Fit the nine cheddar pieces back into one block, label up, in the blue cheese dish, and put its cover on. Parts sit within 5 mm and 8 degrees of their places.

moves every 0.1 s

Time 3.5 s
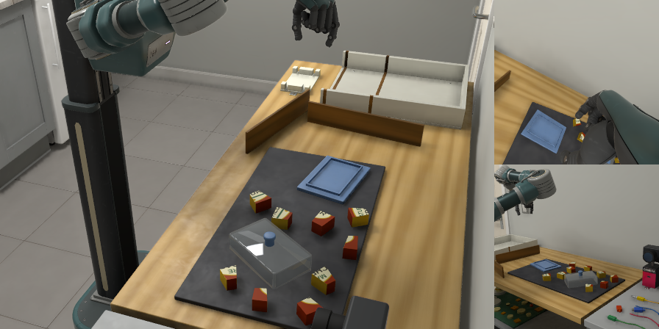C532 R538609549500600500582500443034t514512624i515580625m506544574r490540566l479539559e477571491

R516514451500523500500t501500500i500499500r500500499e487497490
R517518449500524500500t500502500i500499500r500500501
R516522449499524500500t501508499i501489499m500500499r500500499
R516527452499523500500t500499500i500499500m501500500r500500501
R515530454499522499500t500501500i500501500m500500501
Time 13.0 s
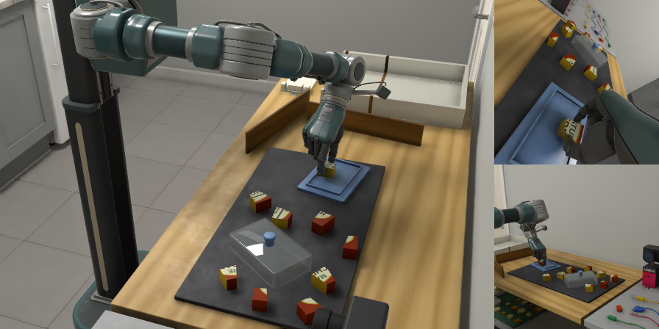C532 R547680538501600499447499415020t515523625i515572625m506544564r490543556l478541551e500603513

R500480498500499500500m500499509r500498507l501498506
R499475493500497500500
R496478479500492500500m500501504r500500503l500500503e491479484
R494486463500486500500r500500502l500500502e484472476
R492494449500482500500m500500502r500500502l500500502e477476467
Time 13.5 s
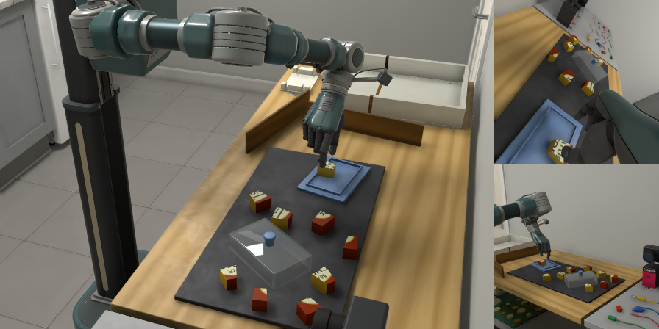C532 R546670529501600499457500410029t515516624i515577625m506544573r490541563l478540557e496593506

R492498442500479500500e471484461
R491500440500478500500e465493457
R491499441500478500500r500499501l501500501e462498458
R491499441500478500500
R492499441500478500500
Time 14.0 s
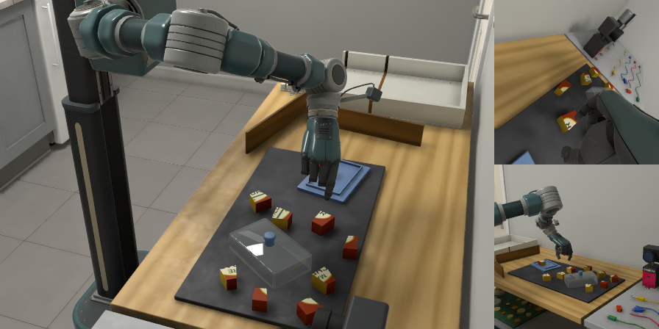C532 R542669496501600500495500400029t515516624i515577625m506543574r490540566l479539559e477588484

R492500441500477500500
R492499441499477500500e454509470
R491500441499478500500e452516472
R491502442500479500500e454517477
R492505447500480500500e463513484
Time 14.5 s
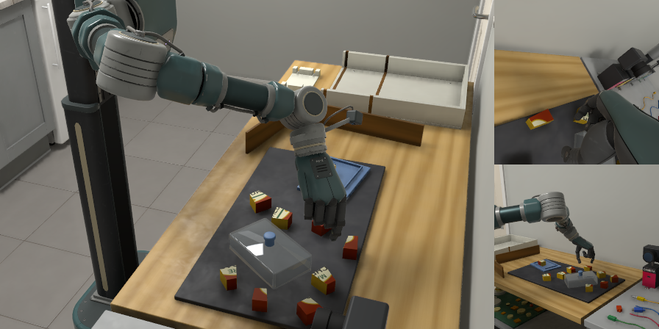C532 R538670464500600501535501406029t515516624i515577625m506543574r490540566l479539560e452592469

R494507456499483499500e474510490
R496510467499487499500e483509494
R497512476500491500500e491507497
R497511486500494500500e496508498
R498508494e499507499
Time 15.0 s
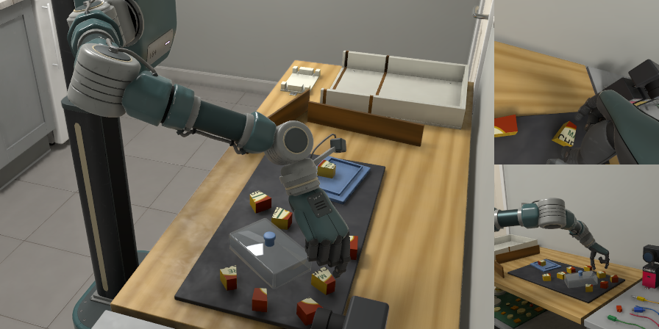C532 R536676447500600500555500417029t515516624i515577625m506543574r490540566l479539560e444596466

R499505499e498507499
R500501501e501503500
Re500502500
hold
hold
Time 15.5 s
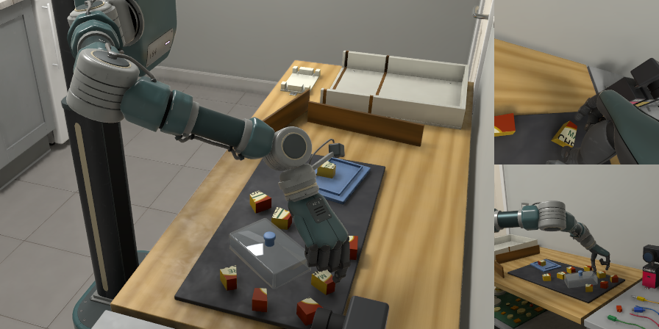C532 R536677446500600500556500417029t515516624i515577625m506543574r490540566l479539560e443598465

R500501500
R500504499500499500500
R500508500
R499512501
R499511501
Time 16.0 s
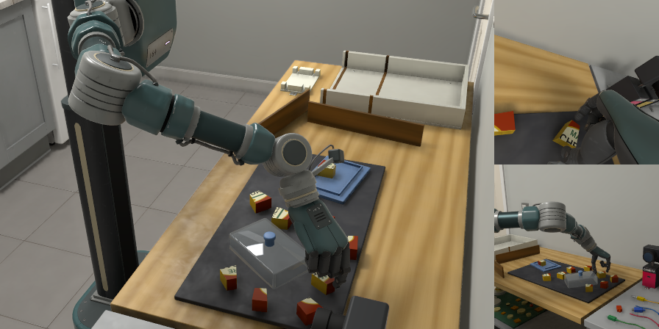C532 R536681446500600500556500417029t515516624i515577625m506543574r490540566l479539560e444599465

R499507501
hold
hold
hold
R499500501t500505500i500495500
hold
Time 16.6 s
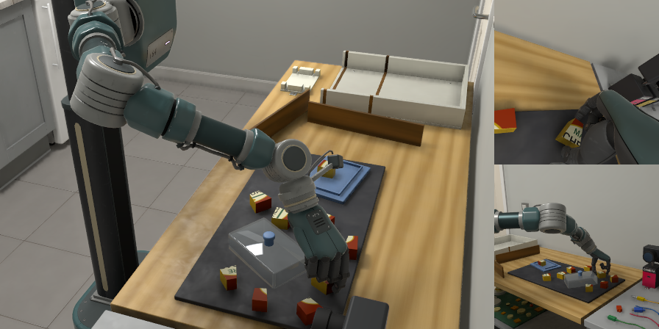C532 R536683446500600500556500417028t515517625i515576625m506543574r490540566l479539560e445600466

Rt500505500i500495500
Rt500505500i500495500
Ri500495500
Rt500501499i500498499
Rt500506499i501494499m500500498r500500499l500500499
R500498501t500510498i501490498m500500497r500500497l500500497
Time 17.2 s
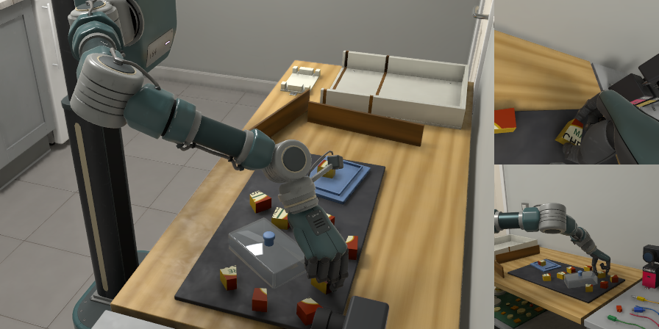C532 R536683446500600500556500417021t515521624i515571625m507543574r490540566l479539559e445600466

R500493501t501512498i501489498m500500497
R500487502500501500500t501512498i501488498m500500497r500500497
R501481506500505500500m500500497r500500497l501500498
R504476511500510500500m500500497l501501498
R508477519499518500500m500500497r500500497l501501498e521489507
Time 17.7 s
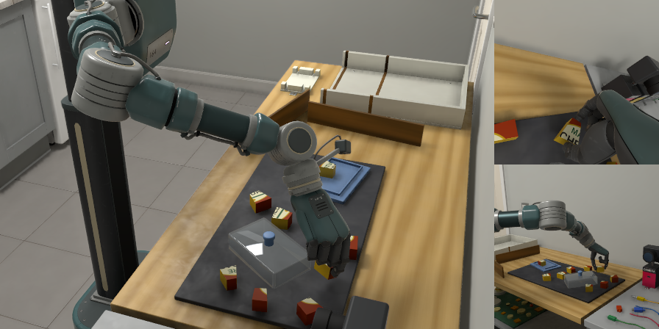C532 R537674448500600501547500412019t515522624i515570626m507543569r490540561l479540555e445598466

R511483527499526501500t501512497m500500497r500500497l500500498e533490512
R514491533500533501500e546496518
R515496536500537500500m500500497r500501497l500500498e551501523
R513499538499539500500e551505527
R511499539499539500500e548506530
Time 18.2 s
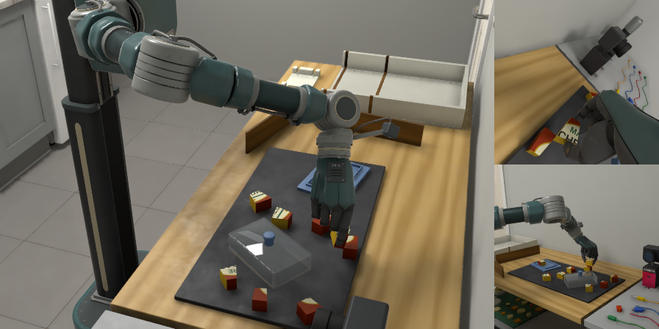C532 R544671466500600500486500401019t515523624i515570626m507544564r490541557l479540552e467596476

R510500540500538501500i502488497m500501498r499501499l500501499
R509499541500538500500
R506500542500538500500
R504499542500538500500t501512498r500502499l500501499
R502500543500538500500
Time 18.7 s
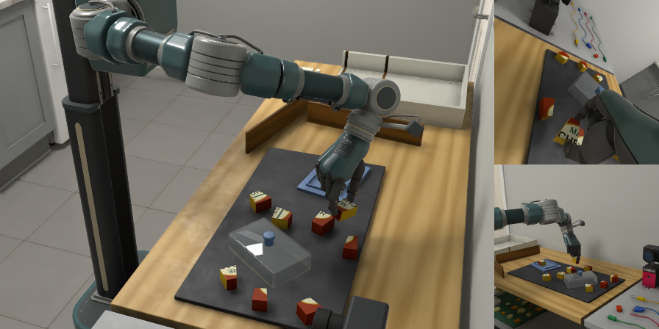C532 R548671488500600500425500434020t515522624i516570625m507545563r490542556l478542551e487601492

R501500544500539500500
R499499545500539500500
R497499546500538500500
R494499547500538500500
R493499547500538500500
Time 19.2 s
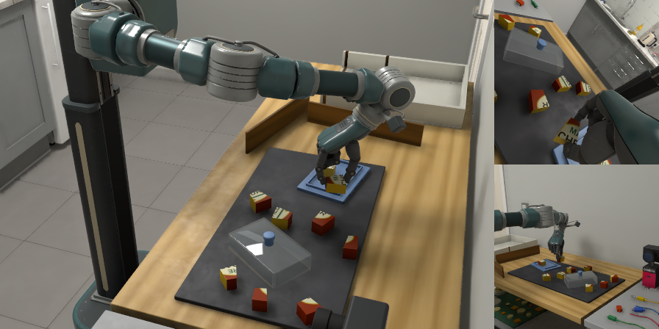C532 R547671509500600500400500491020t515522624i516570625m507545563r490543556l478542551e494608502

R493500543500534500500
R494500538500530500500e501481501
R495500531500524500500e501474500
R496499524500519499500e499486497
R496502516500513499500
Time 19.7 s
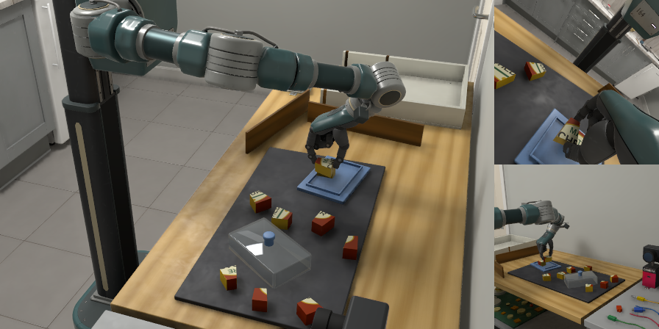C532 R544672529500600500410500543020t515522624i516570625m507545563r490543556l478542551e494603502

R498501509500508499500
R499501505500504500500
hold
hold
hold
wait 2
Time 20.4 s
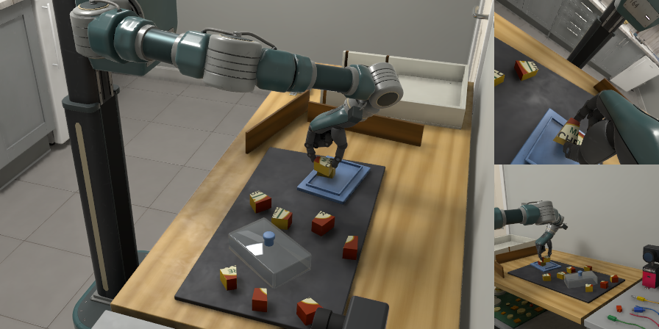C532 R544672530500600500412500547020t515522624i516570625m507545563r490543556l478542551e494603501

R501501505492501506500
R504502508484502511500
R504505508487501508500t503512498m500501500
R501507504495500503500
R498510500
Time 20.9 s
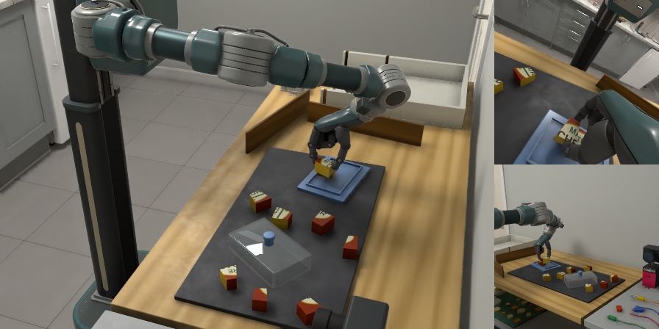C532 R545675532489598485413497549020t517522624i516570625m507545563r490543556l478542551e499606511

R499511502
R500510503t500512497i501489497
R500508503
R498505502
R497503502
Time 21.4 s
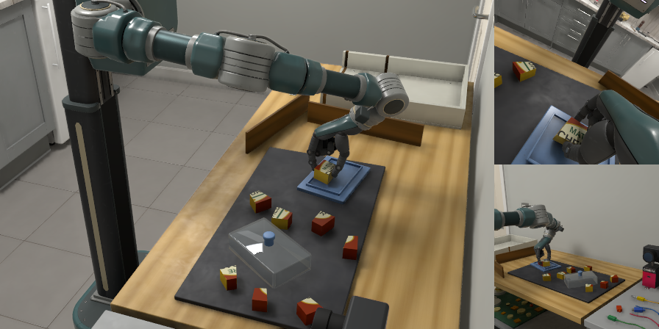C532 R545679532489598485413497549020t517523624i515570625m507545563r490543556l478542551e500609513

R498502501
hold
R499500502
hold
hold
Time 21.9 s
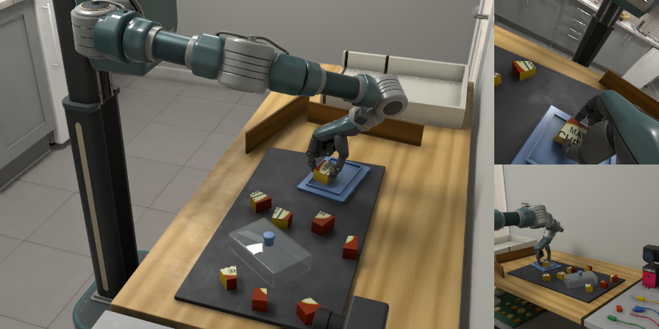C532 R545680532489598485413498549020t516522624i515570625m507545563r490543556l478542551e500609513

hold
R499500501t500506499i501494499
Rt500499500i500499500
Ri500501500
Rt500499500i500502500
Rt500499500i500502500
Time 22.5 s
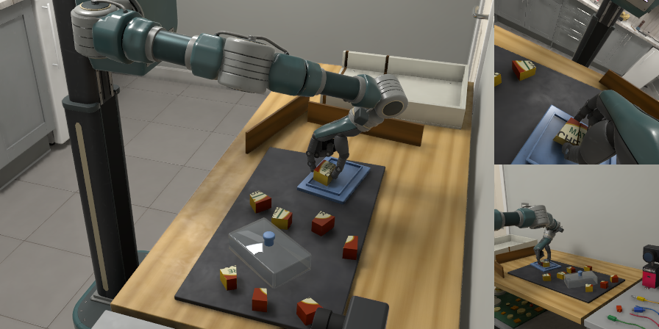C532 R545680532489598485413498549023t516520624i515572625m507545563r490543556l478542551e500609513

R499499501t500497500i500503500
R499494501t500494500i500506500m500499504r500499504l501498502
R499488501t499494500i500506500m500498507l500499503
R498479500500499500500t499496500m500498507r500498507l501498506
R496474496500496500500i500502500m500499507l500500504
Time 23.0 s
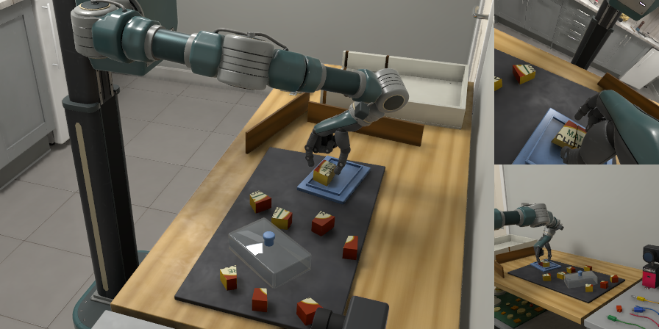C532 R545675532489598485412498548031t516514624i515578625m507543569r490542560l478540554e499606511

R488478484500486499500r500500503l500499502
R479487471501475499500m500500503r500500502l500500502
R473494460502467499500r500500502
R470498454503463500500
R468500452503460501500m500500501r500500502l500500501e472483466
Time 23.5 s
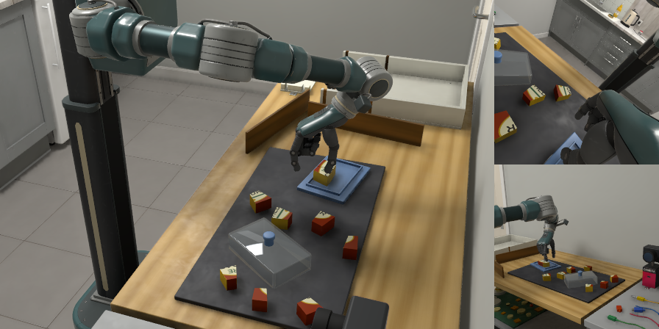C532 R535669515498599485400499504032t515514624i515579625m507543573r490541565l478540558e490597497

R468499452503460501500r500499501e468482466
R468499452503460501500e462483465
R468499451502460501500l501500501
R469500451502460502500
R469499452502460502500l501499501
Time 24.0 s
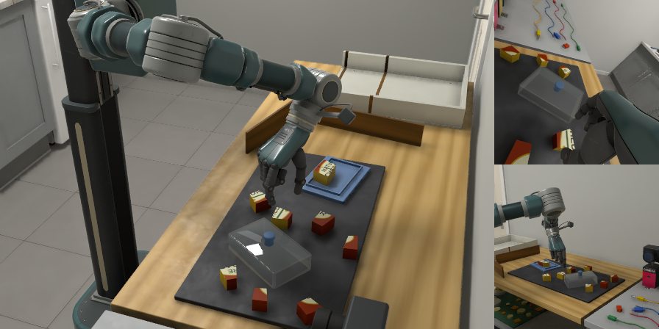C532 R519669489506600492424499435032t515514624i515579625m507543574r490540566l479540559e469588478

R469499452502460503500
R469500453502459503500e429508470
R470502453502459503500e419526473
R470503453501461502500e413531481
R473505456499465502500e420529491
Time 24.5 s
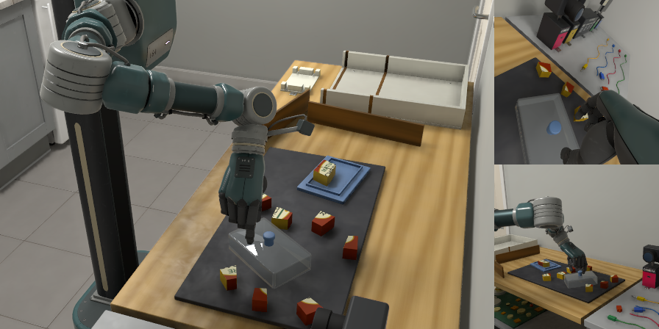C532 R502670463504600500487501401032t515514624i515579625m507543574r490540566l479539560e429595463

R477507463499469502500e436523500
R482510471499475502500e452516503
R487512478499481501500e466512504
R491511487499489501500
R495509494499495500500
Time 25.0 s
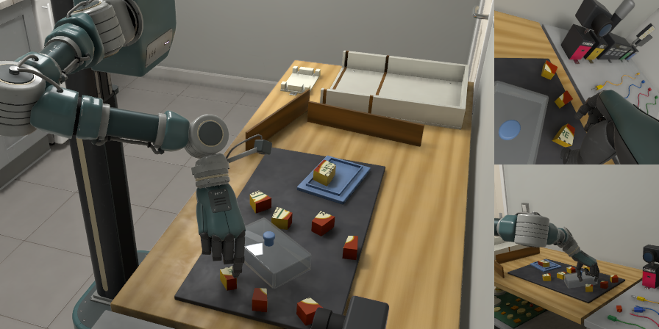C532 R494676448500600500528500404032t515514624i515579625m507543574r490540566l479539560e406603464

R499505499
hold
R499499501500500500500
R499499501
hold
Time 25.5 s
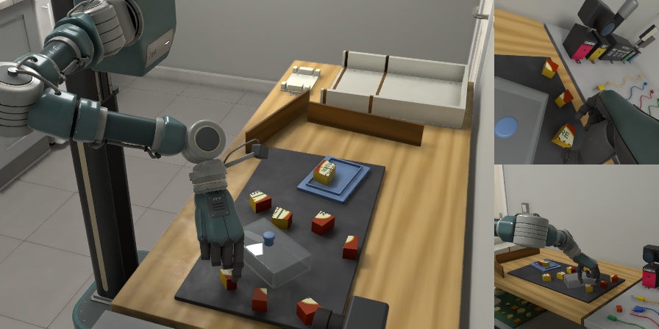C532 R493677448501600500530500404032t515514624i515579625m507543574r490540566l479539560e406604464

R499500501t500503500i500497500
R499506501t500505500i500495500
R498513501
R499514502t500504500i500495500
R499511502t500504500i500495500
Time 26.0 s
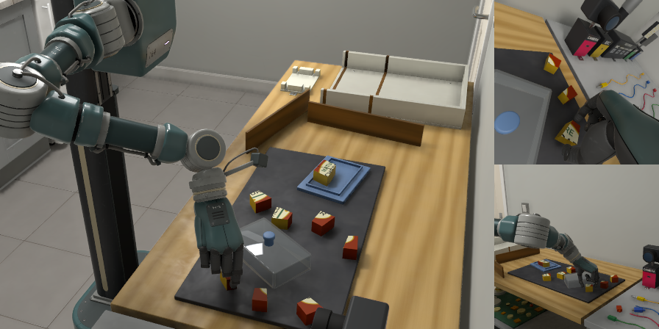C532 R493682448501600500530500405024t516519624i515573625m507543574r490540566l479539560e407604464

R499506501i500495500
R499502501500500500500t500504500i500495500
Rt500504500i500495500
Rt500504500i500495500
Rt499500500i500499500
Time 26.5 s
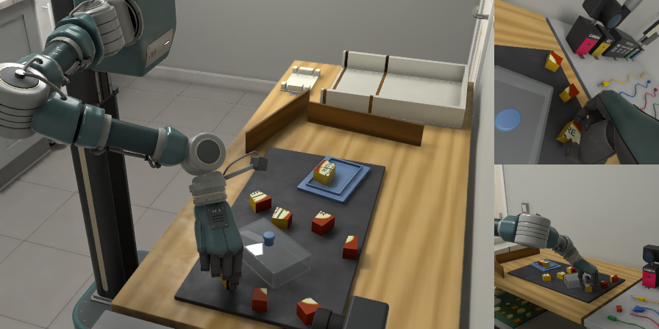C532 R493683448501600500530500405018t516523625i515568626m507543574r490540566l479539560e408604464

R500498501t500504499i501495499m500500499l500500499
R500494501t500509498i501491497m500500497r500500497l500500498
R500488502t501512498i501489497l501500497
R501481506500503500500m500500497r500500497
R503475512500507500500t501512498i501489498m500500497r500500497l501501497
